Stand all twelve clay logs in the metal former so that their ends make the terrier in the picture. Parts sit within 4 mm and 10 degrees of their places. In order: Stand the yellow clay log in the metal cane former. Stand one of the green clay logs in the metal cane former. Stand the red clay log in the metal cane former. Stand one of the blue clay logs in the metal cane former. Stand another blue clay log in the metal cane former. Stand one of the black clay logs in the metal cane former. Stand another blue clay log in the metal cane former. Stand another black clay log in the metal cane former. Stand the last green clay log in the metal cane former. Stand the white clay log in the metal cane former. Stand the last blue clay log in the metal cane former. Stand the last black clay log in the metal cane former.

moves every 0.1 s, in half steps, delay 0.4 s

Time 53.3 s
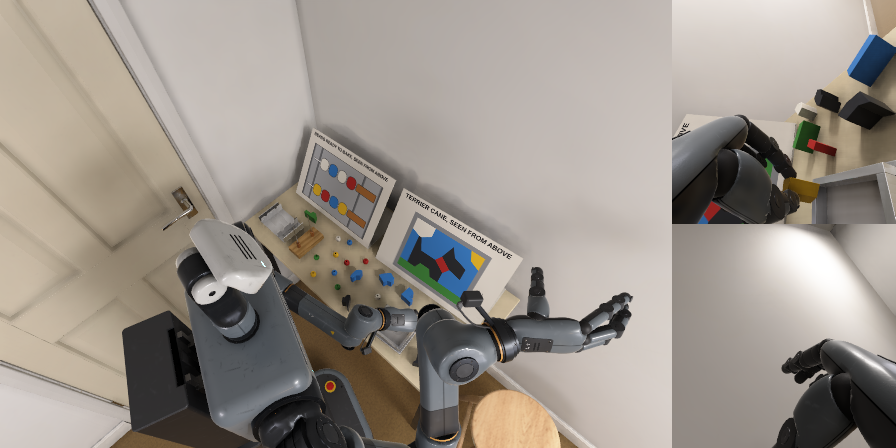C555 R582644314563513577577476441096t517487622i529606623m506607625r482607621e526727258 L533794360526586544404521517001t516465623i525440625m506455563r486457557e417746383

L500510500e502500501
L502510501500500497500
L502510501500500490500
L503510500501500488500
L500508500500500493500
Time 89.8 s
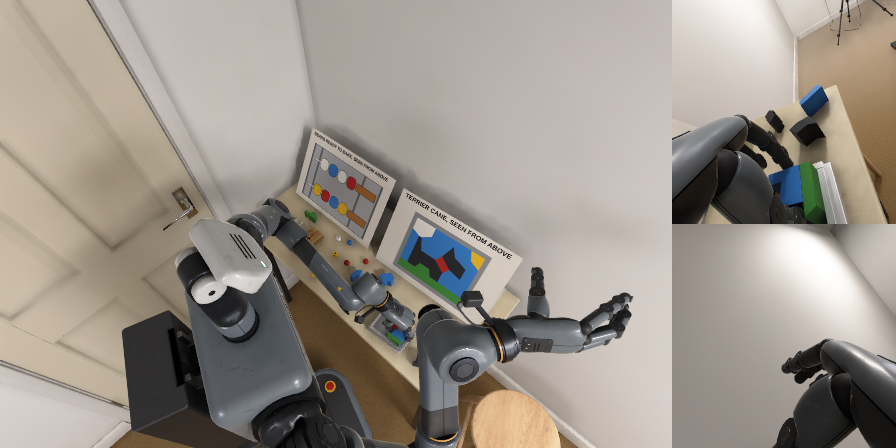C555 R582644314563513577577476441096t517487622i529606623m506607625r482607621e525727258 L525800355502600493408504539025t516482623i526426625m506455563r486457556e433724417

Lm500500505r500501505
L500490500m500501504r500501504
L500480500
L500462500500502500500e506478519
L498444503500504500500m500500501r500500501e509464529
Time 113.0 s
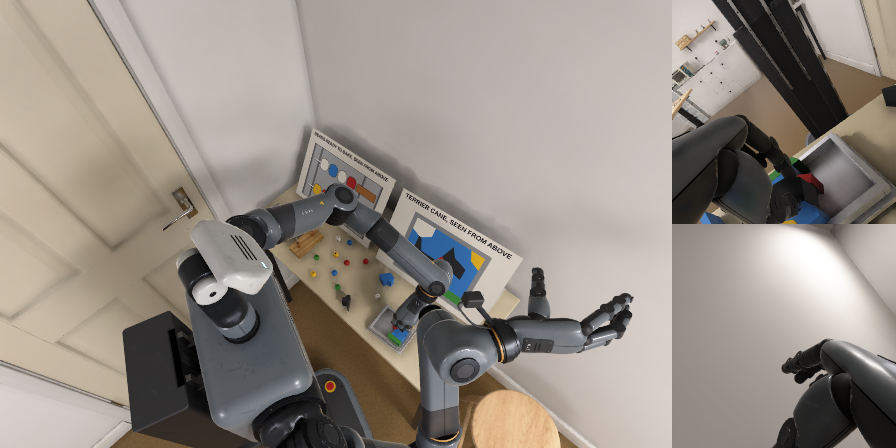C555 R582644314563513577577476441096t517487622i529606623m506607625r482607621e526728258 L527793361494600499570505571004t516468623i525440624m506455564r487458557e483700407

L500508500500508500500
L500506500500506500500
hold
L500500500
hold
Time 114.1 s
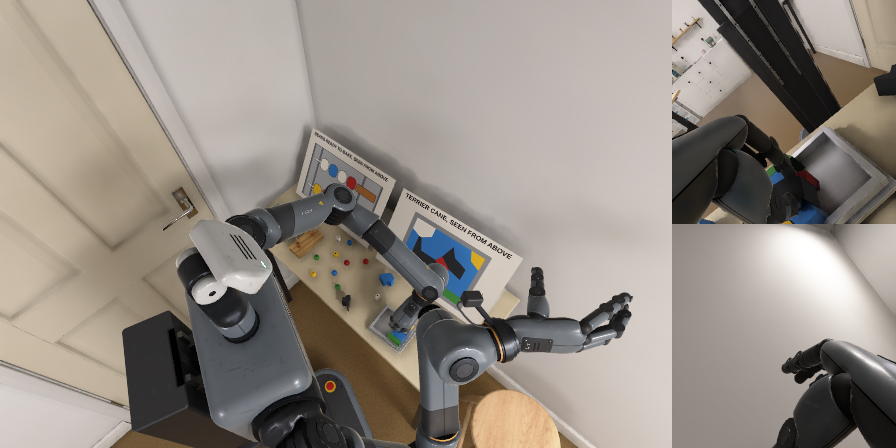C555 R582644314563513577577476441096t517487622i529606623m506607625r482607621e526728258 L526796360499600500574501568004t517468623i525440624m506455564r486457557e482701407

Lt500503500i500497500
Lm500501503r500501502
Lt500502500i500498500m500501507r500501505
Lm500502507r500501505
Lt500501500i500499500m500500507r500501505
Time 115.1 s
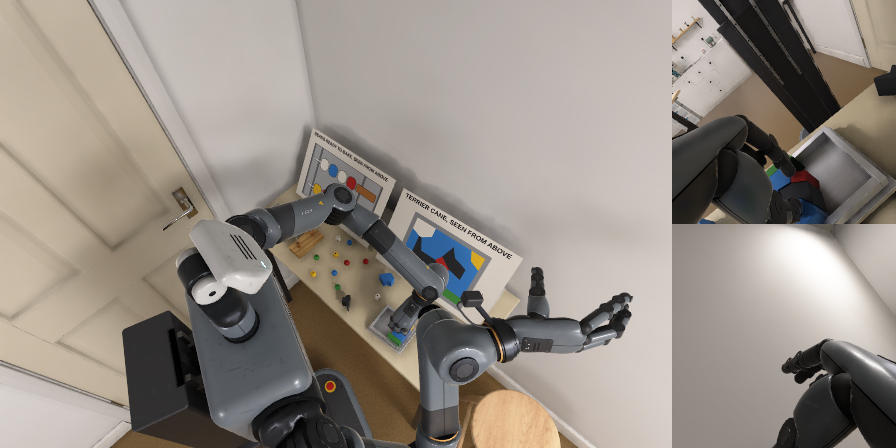C555 R582644314563513577577476441096t517487622i529606623m506607625r482607621e526728258 L526796360499600500574501568010t516473623i525434625m506457571r487458562e482701407

hold
L497498500m500500501
hold
Lt500502500i500498500
L500494500t501508500i501493500
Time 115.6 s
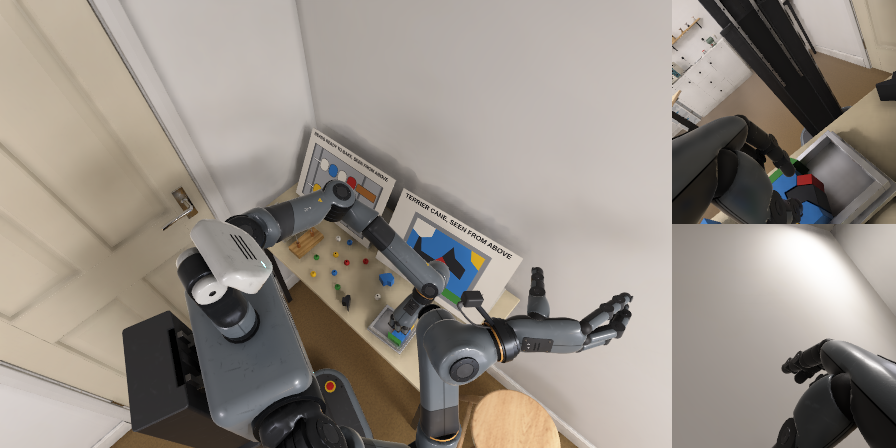C555 R582644314563513577577476441096t517487622i529606623m506607625r482607621e526728258 L527792360499600500574500568011t516473623i525434625m506457574r487460566e482699409

L500484500t500513500i501487500
L500476503502502501500t500513500i501487500e504480505
L498474506503502502500
L498480523509502504500
L496492546516504509500
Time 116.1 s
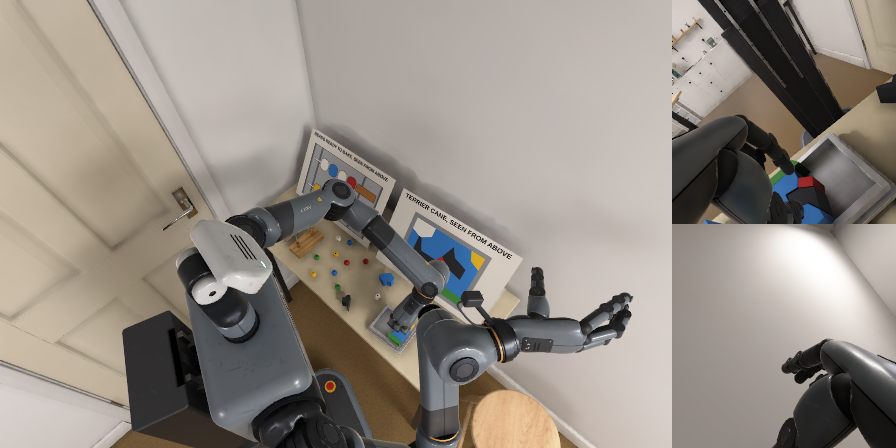C555 R582644314563513577577476441096t517487622i529606623m506607625r482607621e526728258 L526791360499600500574501568017t517477623i526430625m506457575r487460566e481698409

L493500574525506513500
L491504595532508518500e511484491
L490510606536508519500
L489520608537508517500
L486536594534508515500
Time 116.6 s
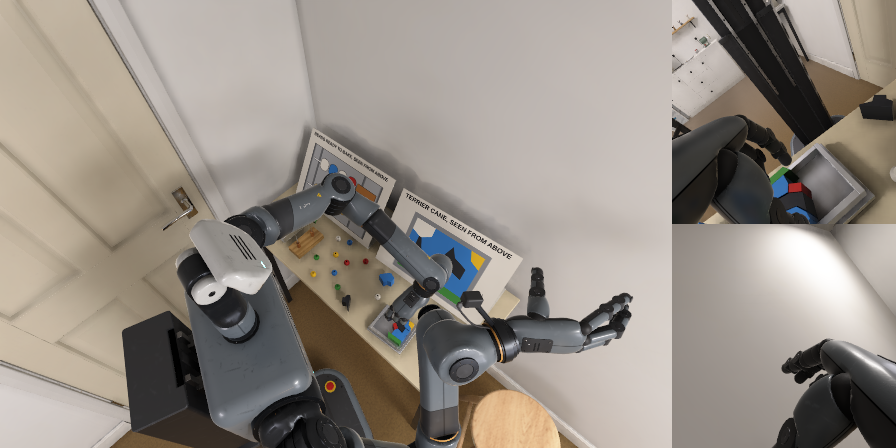C555 R582644314563513577577476441096t517487622i529606623m506607625r482607621e526728258 L525786368494599509575498566033t516488623i527419625m506457575r487460566e482694411

L490550575528508513500
L495546548519506508500
L496532522509502504500
L498518506504502501500
hold
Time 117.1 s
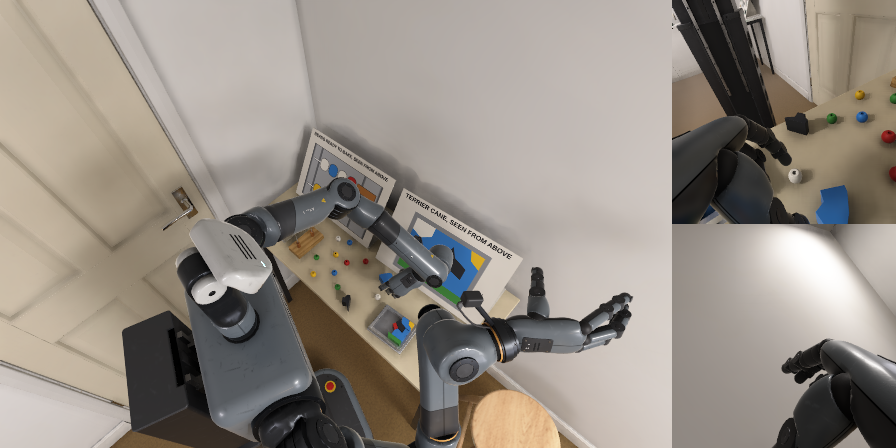C555 R582644314563513577577476441096t517487622i529606623m506607625r482607621e526727258 L521791395481590539580492559034t516488623i527419625m506457575r487460566e485695407

hold
hold
L501502508500496500500
L501504516500494500500
L495510516
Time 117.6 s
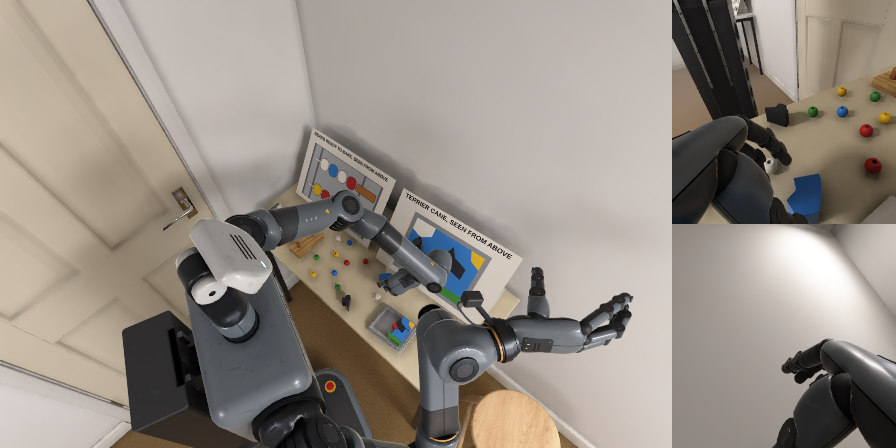C555 R582644314563513577577476441096t517487622i529606623m506607625r482607621e526727258 L521797400479587545582491557034t516488623i527419625m506457575r487460566e486701401

L494516515e497502498
L496518509
L498518503
L497514500
L500510500
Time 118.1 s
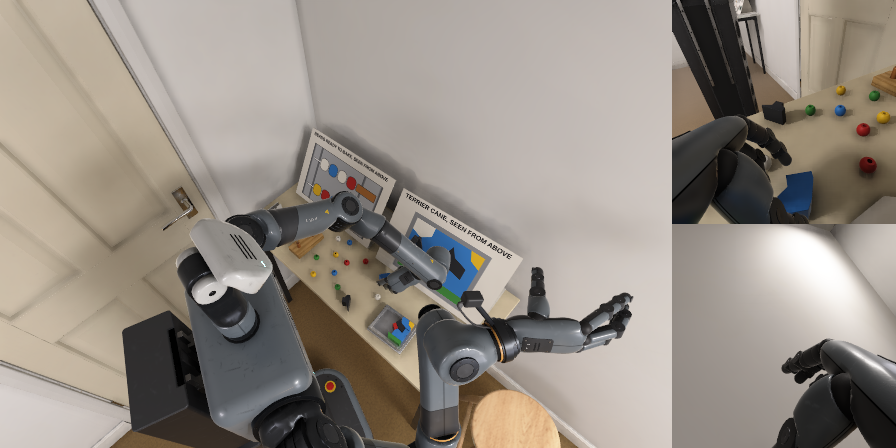C555 R582644314563513577577476441096t517487622i529606623m506607625r482607621e526727258 L520799403477587545580491559034t516488623i527419625m506457575r487460566e486702402

hold
hold
hold
Lt500494500i499505500
hold
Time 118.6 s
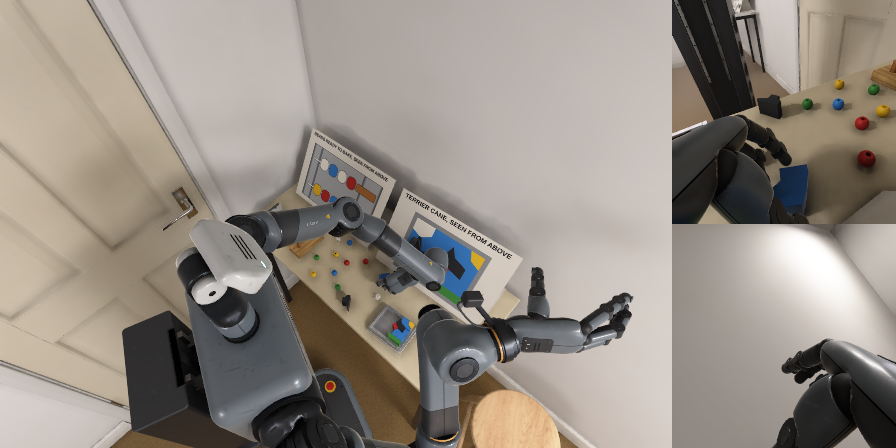C555 R582644314563513577577476441096t517487622i529606623m506607625r482607621e526727258 L520803404477587545580491559034t516488623i527419625m506457575r487460566e486704399

Lt500494500
Lt500496500i499505500
hold
Lt500497500i499504500
Lt500497500i500499500
Li500503500m500500499
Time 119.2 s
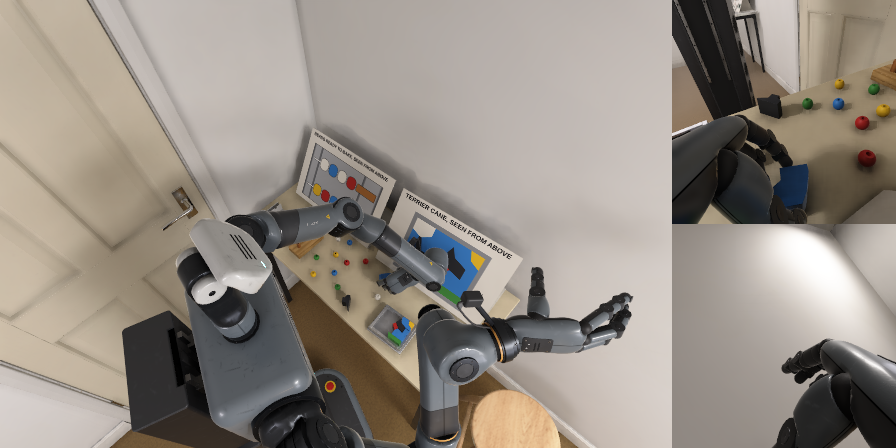C555 R582644314563513577577476441096t517487622i529606623m506607625r482607621e526727258 L520803404478587545580490559026t517482623i526424625m506457575r487460566e486705399

Lt501493499i499508498m500500497r500500498
Lt501490498i499513497r500500497
L500494500m500500497
L500482500t501489498i499511498m500500497r500500497
L500462500500494500500t502489498m500500497r500500497
L500444497500486500500m500500497
L501432491500470500500i499511498m500500497r500500497e492452539
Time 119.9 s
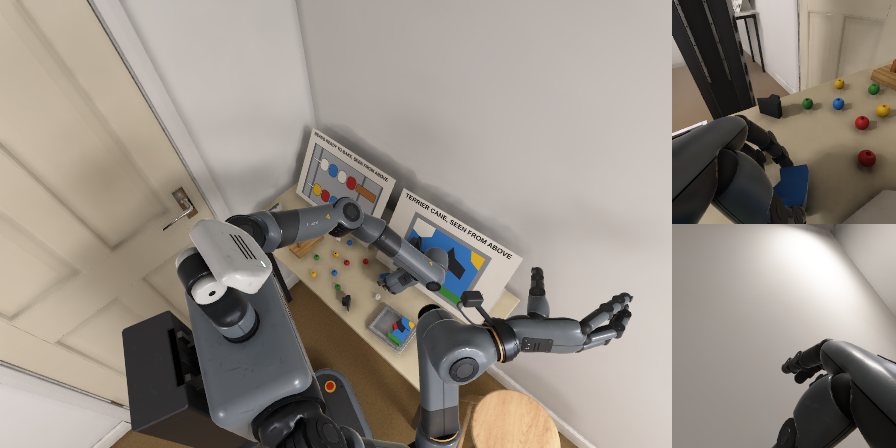C555 R582644314563513577577476441096t517487622i529606623m506607625r482607621e526727258 L520803404478587545580490559021t516480623i526428624m506457573r487460565e486704399

L502428487500452500500e489454539
L505426484500438500500m500500497r500499497e480458542
L504428481500428500500e472460546
L502428480500422503500e462460549
L501426478499420502500m500499498r500499499e450458555
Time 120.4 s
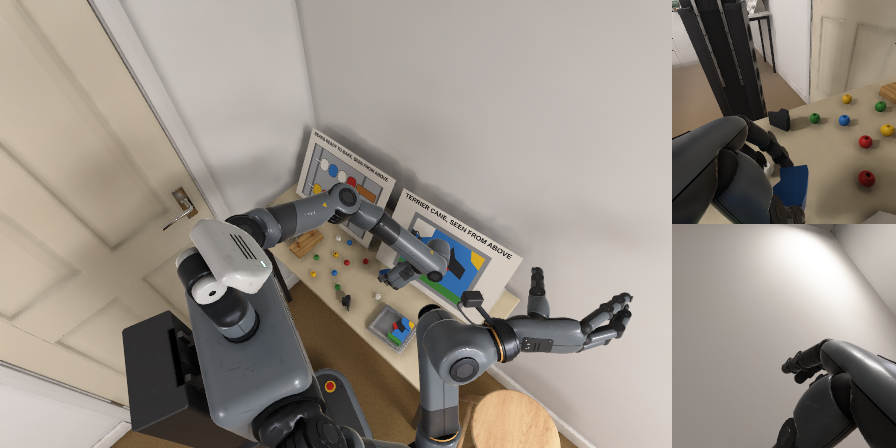C555 R582644314563513577577476441096t517487622i529606623m506607625r482607621e526728258 L520791403473587542573490568021t516479623i526428625m506456568r487460561e485696407

L501426478499420502500e440450555
L500430480499420502500e433448552
L501440478500420500500e426452548
L499454477500420500500e422456543
L496472478499420502500e425458532
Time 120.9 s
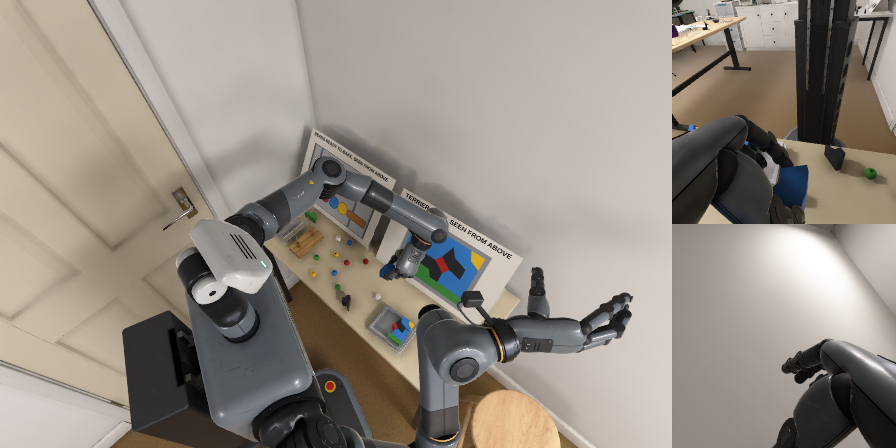C555 R582644314563513577577476441096t517487622i529606623m506607625r482607621e526728258 L520772397453587517517489598021t516479623i526428625m506456565r487459558e475684420

L495486479499420502500
L497494480499424502500
L497498480500432500500
L497500483500440500500
L496502485500446500500
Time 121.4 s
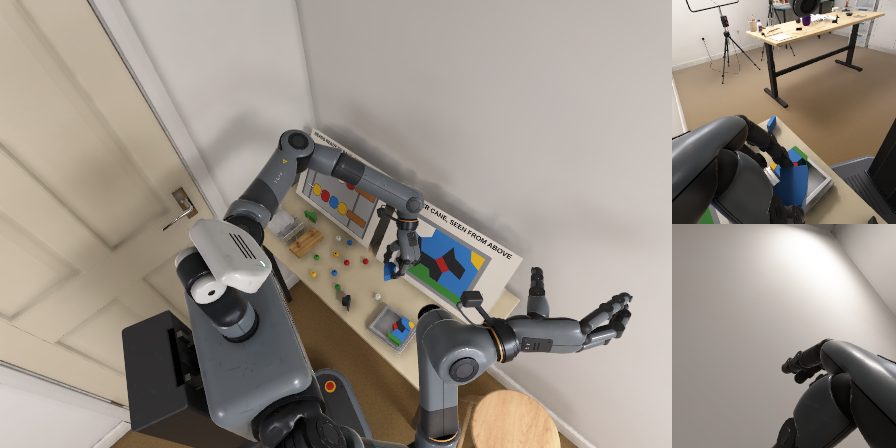C555 R582644314563513577577476441096t517487622i529606623m506607625r482607621e525727258 L520758390454587482447489584021t516479623i526428625m506455564r487458557e456671431

L495502486500454500500e480466498
L497502488501464498500
L500502490501470498500
L499502494500474500500
L499502494500478500500t503489498m500499499r500499499e514466491
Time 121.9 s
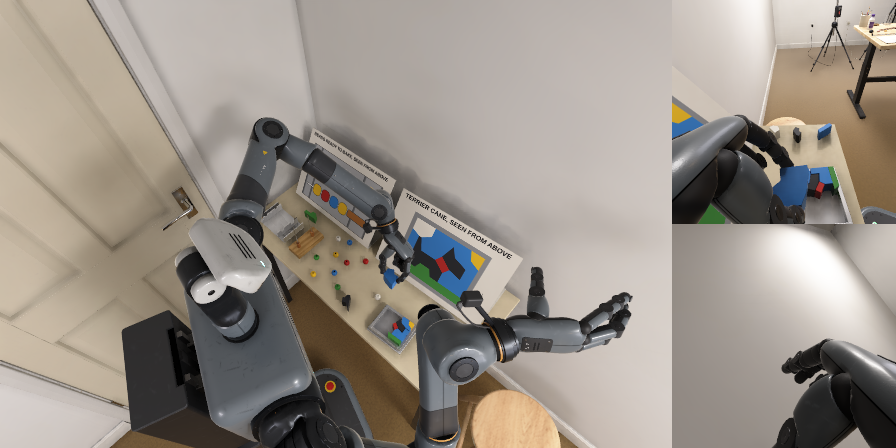C555 R582644314563513577577476441096t517487622i529606623m506607625r482607621e525727258 L520757384472587459408489539021t516479623i526428625m506455564r487458557e441664434

L499502492499482502500
L497502490497486500500e473524510
L496504492498486499500e457544516
L496504492498486499500
L498506496500482500500
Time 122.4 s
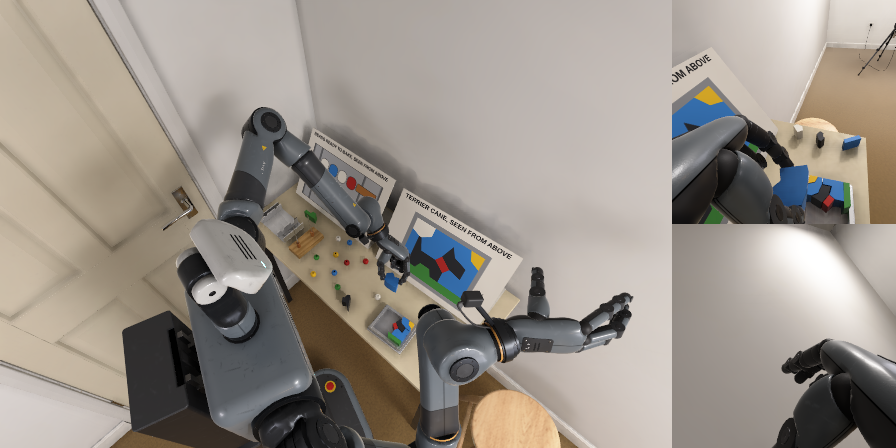C555 R582644314563513577577476441096t517487622i529606623m506607625r482607621e526727258 L520758382485587453401489511021t516479623i526428625m506455564r487458557e442654432

L498510496501476498500
L499516494501470498500
L498522489500464500500
L496530485500456500500
L496540482498448499500
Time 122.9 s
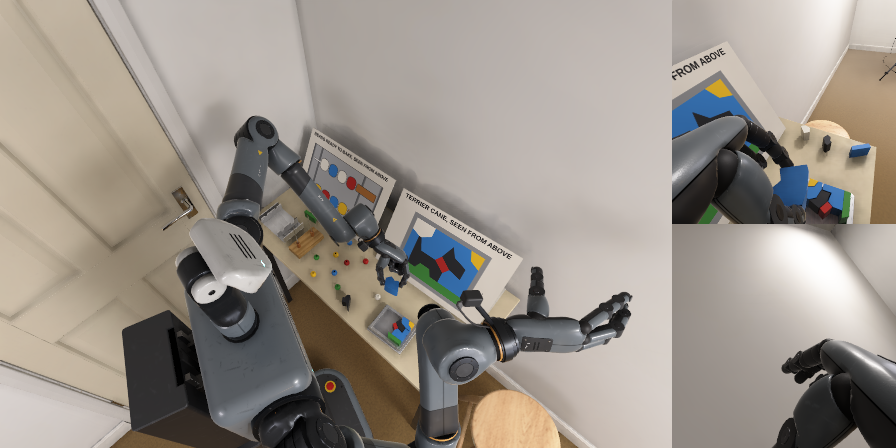C555 R582644314563513577577476441096t517487622i529606623m506607625r482607621e526727258 L519759379491586450401489498022t516479623i526428625m506454563r486457556e433665435

L496550478498440499500
L496558475500434500500e498610476
L496566472500428500500e510620463
L496568472500432500500e515618452
L496568475500444500500e516604447
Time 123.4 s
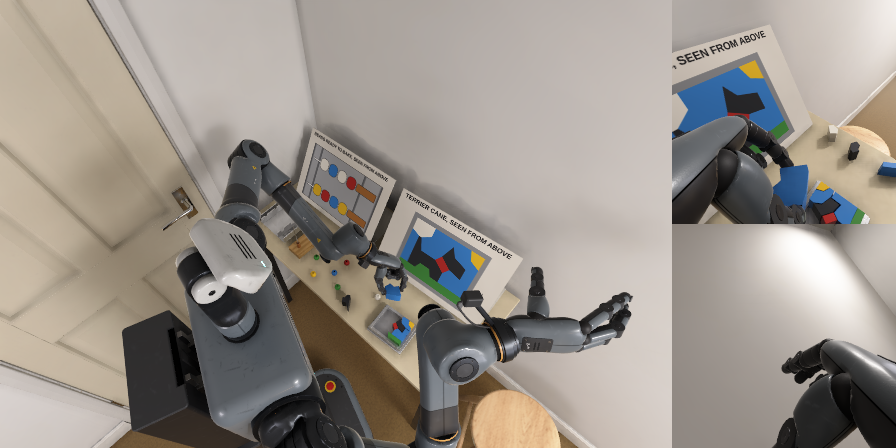C555 R582644314563513577577476441096t517487622i529606623m506607625r482607621e526727258 L519767376509587451408489462022t516479623i526428625m506454563r486457556e423685434

L497558480502462501500
L497542488502480501500
L498524496
L498510499
L498502499500500500500
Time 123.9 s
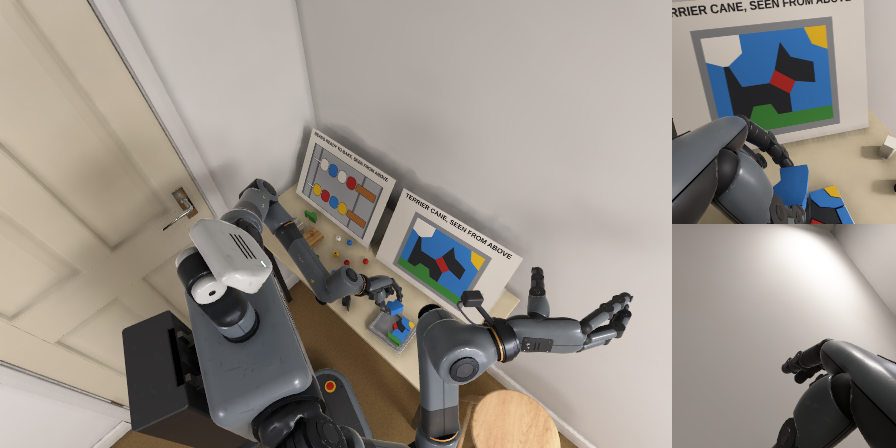C555 R582644314563513577577476441096t517487622i529606623m506607625r482607621e526727258 L520783371536586464445489417022t516479623i526428625m506454563r486457556e425714424

hold
hold
L501498498503502500500
L501500498507502497500
L498504499507502497500
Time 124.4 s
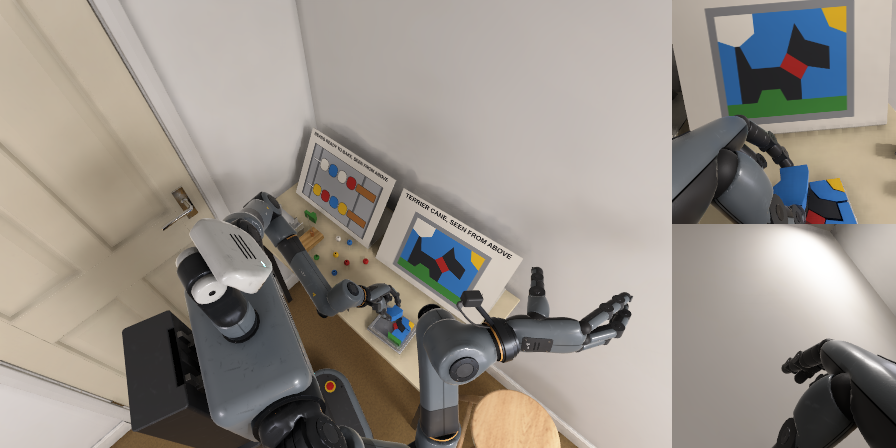C555 R582644314563513577577476441096t517487622i529606623m506607625r482607621e526727258 L519789369539586468453489412022t516479623i526428625m506454563r486457556e426720420

L498508499
L500510497
L500510500
L500512500
L500512500
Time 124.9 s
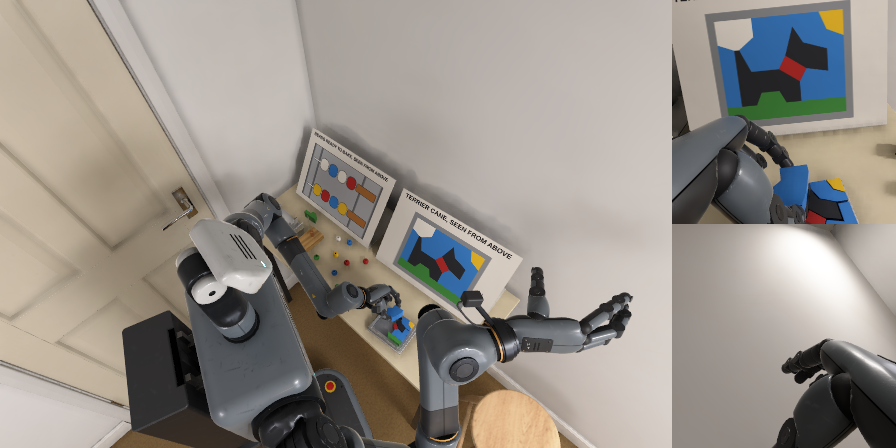C555 R582644314563513577577476441096t517487622i529606623m506607625r482607621e526727258 L519790369540587471452493413022t516479623i526428625m506454563r486457556e426721420

L500510497
L500510497
L500512500
L500512500
L500510497
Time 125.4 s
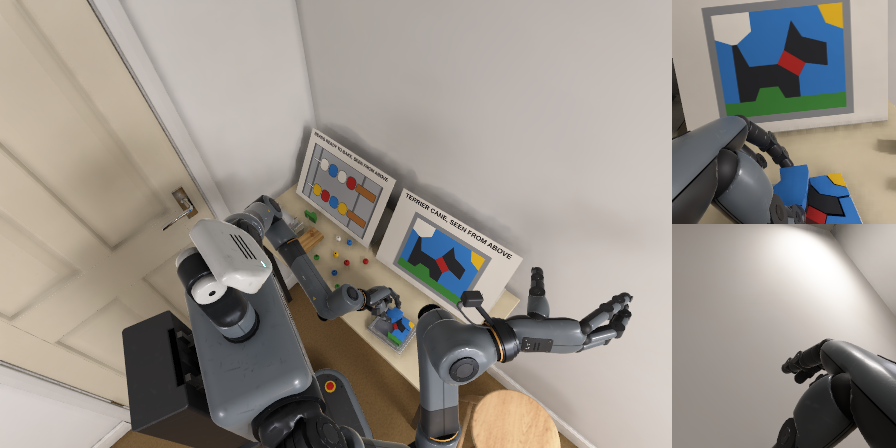C555 R582644314563513577577476441096t517487622i529606623m506607625r482607621e526727258 L519793369540587471452493413022t516479623i526428625m506454563r486457556e426722419

L500510497e507500500
L500510500
L502510501
L500512500
L499510502
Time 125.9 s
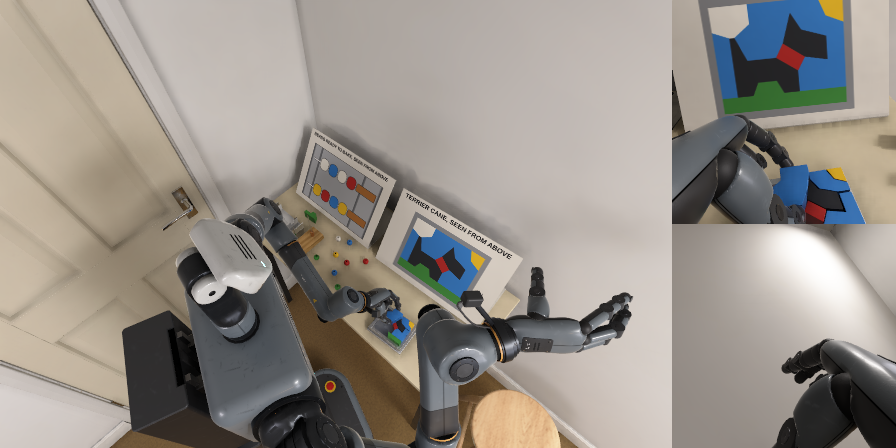C555 R582644314563513577577476441096t517487622i529606623m506607625r482607621e526727258 L519796368540587471452493413022t516479623i526428625m506454563r486457556e426724418

L502510501499500494500
L502508501499500487500
L500506500500500490500
L500504500499500494500
hold
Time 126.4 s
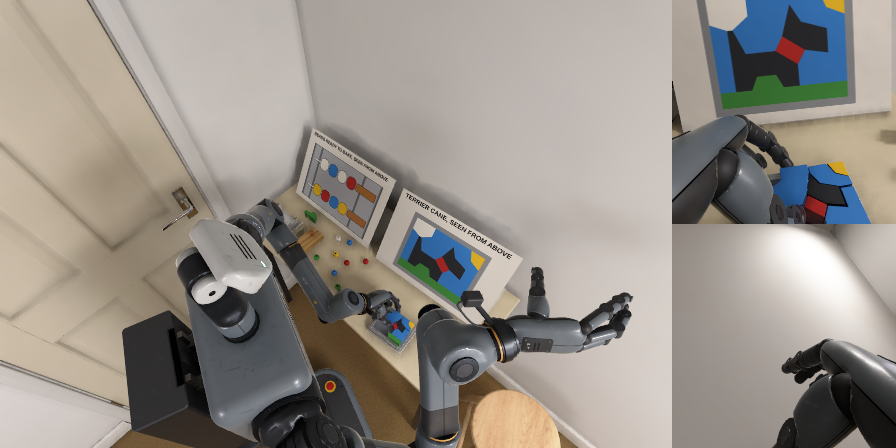C555 R582644314563513577577476441096t517487622i529606623m506607625r482607621e526727258 L519799369540587471452493413022t516479623i526428625m506454563r486457556e427724417

L500504500
hold
hold
L500500500
hold
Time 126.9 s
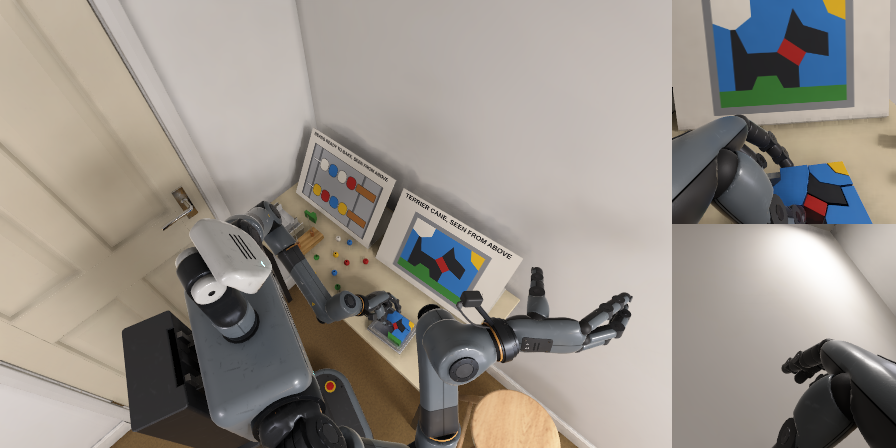C555 R582644314563513577577476441096t517487622i529606623m506607625r482607621e526727258 L520800369545584471451496413022t516480623i526428625m506454563r486457556e425725416

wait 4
Lt501494500i500507499
Lt500499500i500501500
Lt500501500i500499500
Lt500501500i500498500
L500500500t500502500i500498500
Lt500503500i500498500
Lt500504500i500497500
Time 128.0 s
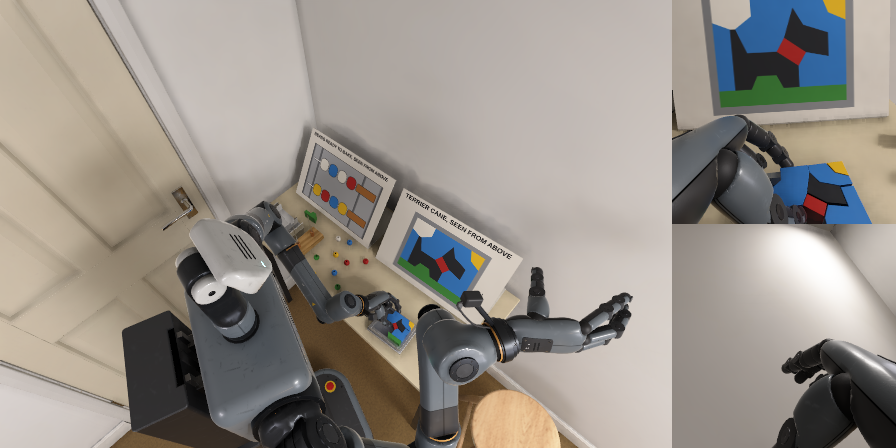C555 R582644314563513577577476441096t517487622i529606623m506607625r482607621e526727258 L520801369545584471451496413023t517480623i526427625m506454563r486457556e425725416

Lt500503500m500501503r500501503
Lm500500506r500502506
Lm500500506r500502507
Lm500500506r500502506
Lm500501505r500501505
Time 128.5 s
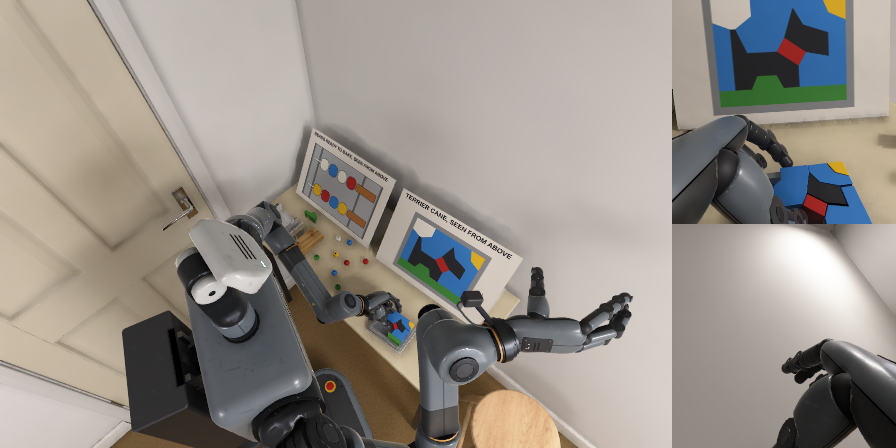C555 R582644314563513577577476441096t517487622i529606623m506607625r482607621e526727258 L520801369545584471451496413028t517484623i526423625m506455563r486457556e425725416

L500494500m500501504
L500484500m500501503
L500472500m500500502
L503458500502502501500
L514456491505506504500m500500501
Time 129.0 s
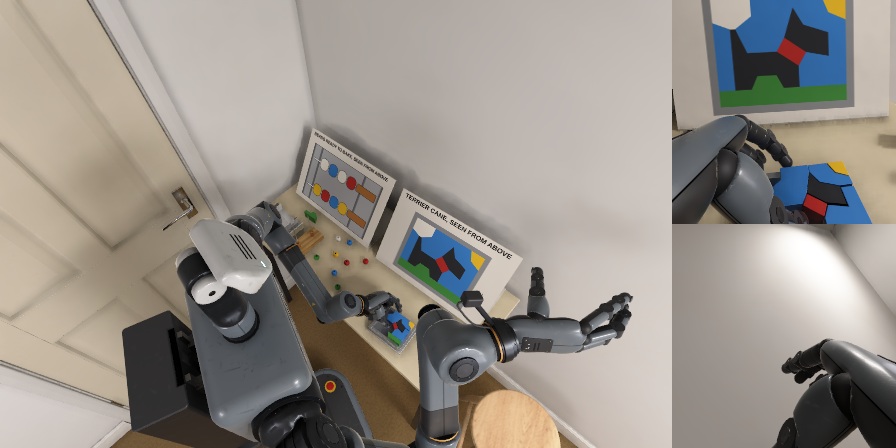C555 R582644314563513577577476441096t517487622i529606623m506607625r482607621e526727258 L520801369545584471451496413029t516485623i526423625m506456572r487460565e425725416

L533468475507514510500
L555484458513524517500e575504492
L573494444519532521500e604506482
L584496435524536525500e619506468
L586496429527538524500e623500456
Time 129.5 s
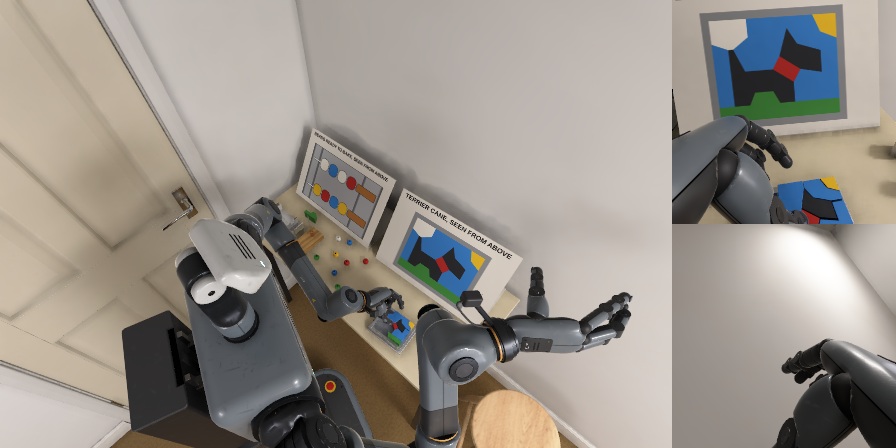C555 R582644314563513577577476441096t517487622i529606623m506607625r482607621e526727258 L522792367543586471449497414029t516485623i526423625m506456575r487460566e426723418

L586498429529540521500e621492445
L583500429530540519500e614486434
L576504436527536517500e598484430
L561516446523528512500e575486433
L544524463515520506500
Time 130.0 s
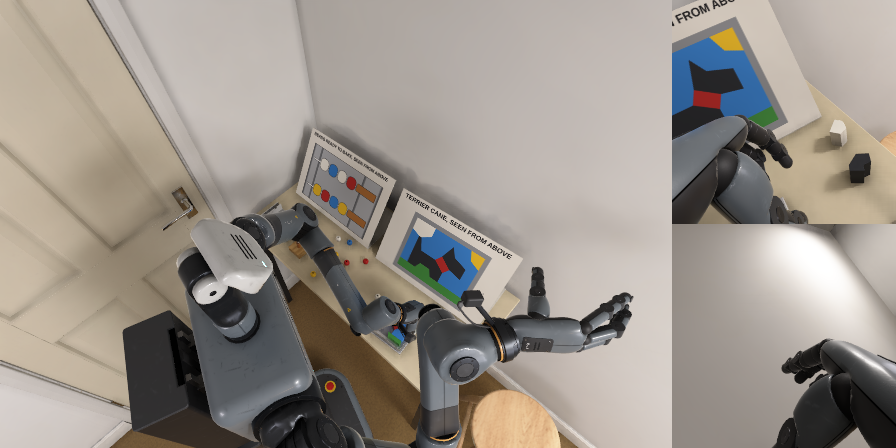C555 R582644314563513576577476441096t517487622i529606623m506607625r482607621e526727258 L542791352516597481425499434029t516485623i526422625m506456575r487460566e453725411

L523522482508510503500
L506514495503504500500
L500506500
hold
hold
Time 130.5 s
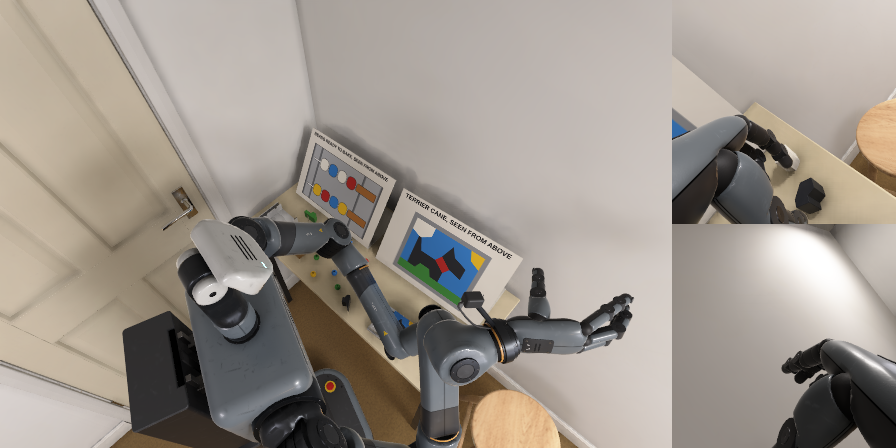C555 R582644314563513576577476441096t517487622i529606623m506607625r482607621e526727258 L559795339500600500410500456029t516485623i526422625m506456575r487460566e477721394

hold
L499512504t500496500i499504500
L498524506500498500500i500504499m500500499
L498526503t500498500i500502500m500499500
L500522500t501499500i500502500m500500499
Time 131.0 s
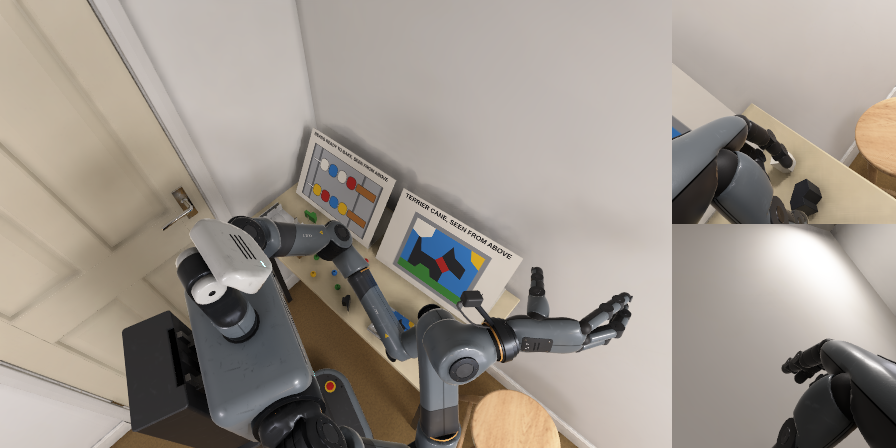C555 R582644314563513577577476441096t517487622i529606623m506607625r482607621e526727258 L559796338501600500410501456029t516485623i526422625m506456575r487460566e478722392

L500516500t501495499i500506499m500500499r500500499
L500508500t500499500i500501500m500501500r500500501
L500502500t500495499i500505499m500500499r500500499
Lt499501501i500497501m500500501r500500501
hold
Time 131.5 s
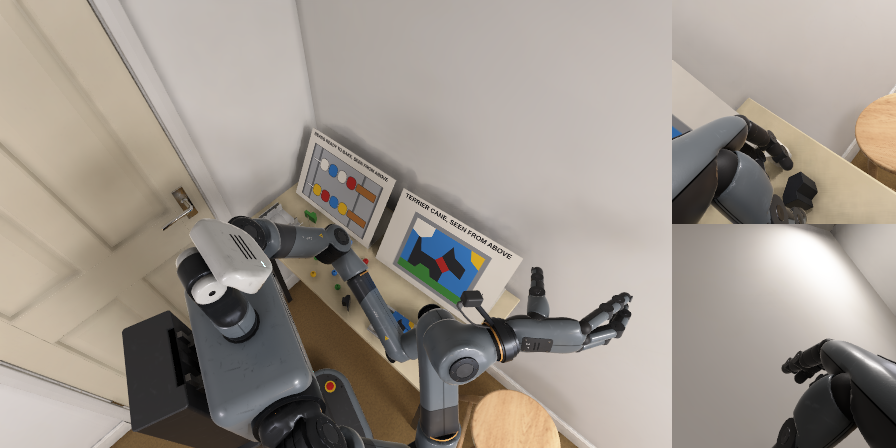C555 R582644314563513577577476441096t517487622i529606623m506607625r482607621e526728258 L559801339500600500410501455024t517482623i526426625m506456574r487460566e477724390

Lt500502501
Lt500497500i500503500
L500500500t500494500i499506500
Lt500494500
Lt500495500i499506500
Lt500495500i499506500
Lt500496500i499506500
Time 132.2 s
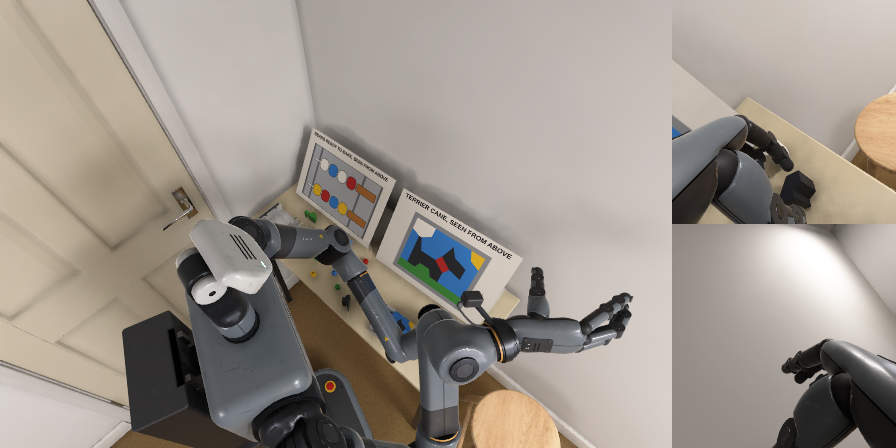C555 R582644314563513577577476441096t517487622i529606623m506607625r482607621e526728258 L559802339501600500410501456022t517480624i526427625m506456575r487460567e477724390

Lt500499499i500502499
Lt501495499i500506498m500500499r500500499
Lt501490497i499510496m500500497r500500497
Lt502488497i499512496
L500498500m500500497r500500497
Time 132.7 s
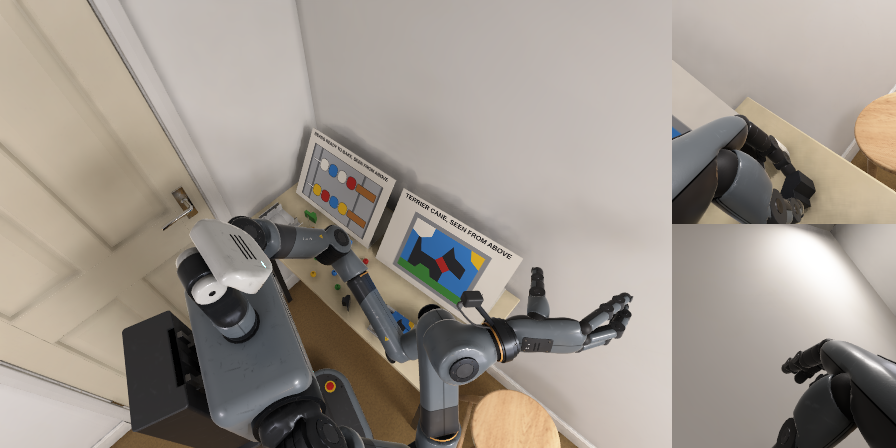C555 R582644314563513577577476441096t517487622i529606623m506607625r482607621e526728258 L559802339501600500410501456011t516473624i525435626m506456575r487460567e477724390

L500488500t502488497m500500497r500500497
L497474500m500500497r500500497
L488454506500508500500m500500497r500500497e500478534
L474442516500518500500e491468560
L451442531500534500500t503489497m500500497r500500497e470460587
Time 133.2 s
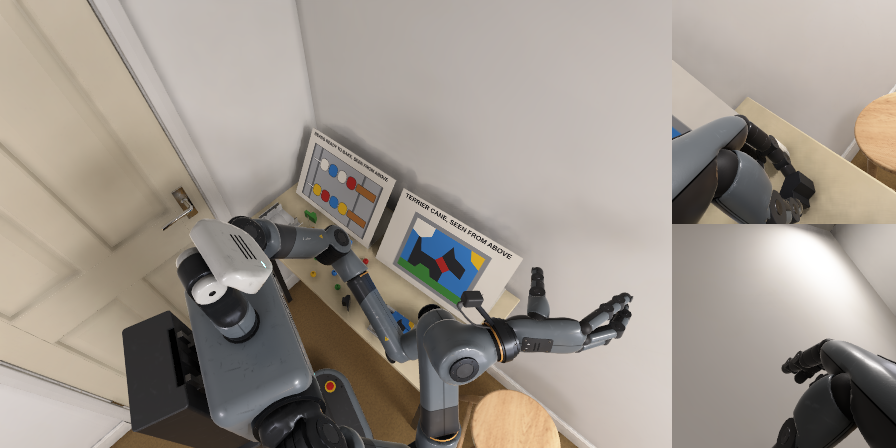C555 R582644314563513577577476441096t517487622i529606623m506607625r482607621e526728258 L559802339501600500410501456009t516472623i525437625m506456572r487460564e477724390

L427450543500550500500e448450606
L409468550500560500500e432442608
L403486553500566500500m500500497r500499498e421438599
L400498553499566502500e419432585
L402502550499564502500e422428570
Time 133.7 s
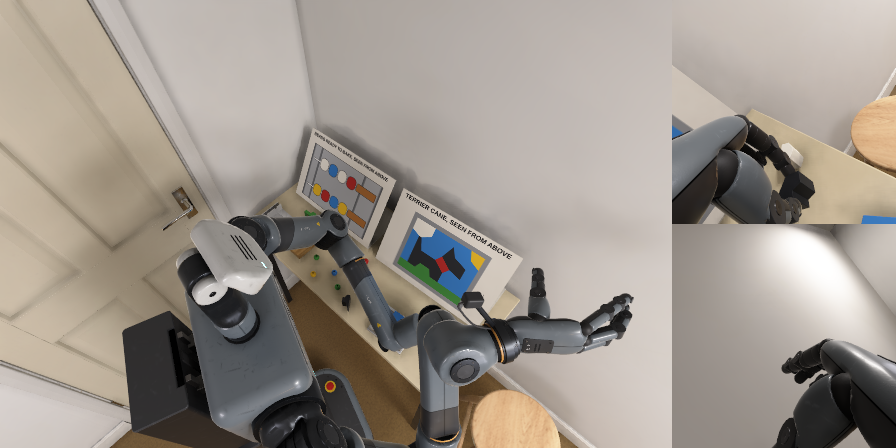C555 R582644314563513577577476441096t517487622i529606623m506607625r482607621e526728258 L553790342501600500405501468009t515472623i525437625m506456568r487460560e473718403

L418506542499556502500t503489498m500499499r500498499
L437510533499542502500
L462512522499526502500
L483512510499512502500
hold
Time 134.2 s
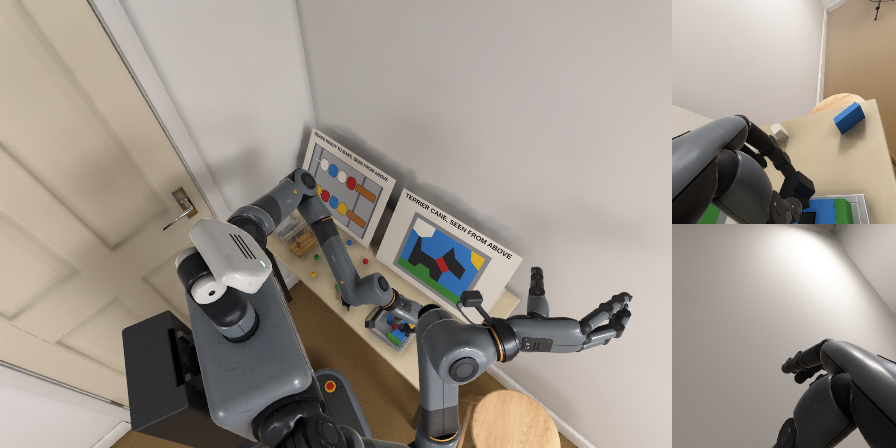C555 R582644314563513577577476441096t517487622i529606623m506607625r482607621e526728258 L528786356501600501403501526009t516472623i525437625m506456564r487459557e453701427

hold
hold
hold
hold
L500500497510500497500
